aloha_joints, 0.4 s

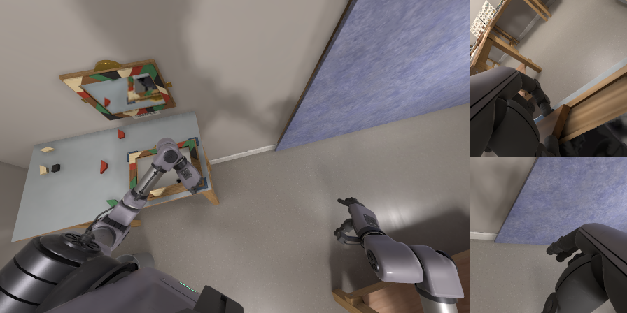R joints -7 56 128 -141 72 -148, 396 -305 140, 0 0 -100, 100 0 0, 96, tips 15 -12 123, 26 105 124, 5 106 125, -16 106 122, -40 102 103. L joints -9 27 119 70 -109 -105, 297 265 19, 15 -15 -98, 63 78 -2, 13, tips 15 -26 108, 22 -63 110, 5 -44 63, -12 -43 56, -28 -40 51. Torso joints 528. Base. Head 25 67. Camera 213 25 757, 35 17 -92, 42 -91 0
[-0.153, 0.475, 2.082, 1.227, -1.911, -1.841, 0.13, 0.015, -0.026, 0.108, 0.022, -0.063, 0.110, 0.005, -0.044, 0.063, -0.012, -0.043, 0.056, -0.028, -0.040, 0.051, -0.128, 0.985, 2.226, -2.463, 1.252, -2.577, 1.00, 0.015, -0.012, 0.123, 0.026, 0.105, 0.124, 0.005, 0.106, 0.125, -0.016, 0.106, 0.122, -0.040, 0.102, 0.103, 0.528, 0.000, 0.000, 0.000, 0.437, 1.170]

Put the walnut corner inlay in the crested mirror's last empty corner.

[-0.157, 0.511, 2.054, 1.296, -1.869, -1.860, 0.16, 0.015, -0.024, 0.109, 0.022, -0.065, 0.110, 0.005, -0.045, 0.063, -0.012, -0.042, 0.056, -0.027, -0.039, 0.051, -0.128, 0.985, 2.227, -2.463, 1.253, -2.577, 1.00, 0.015, -0.012, 0.123, 0.026, 0.105, 0.124, 0.005, 0.106, 0.125, -0.016, 0.106, 0.122, -0.040, 0.102, 0.103, 0.528, 0.000, 0.000, 0.000, 0.436, 1.170]
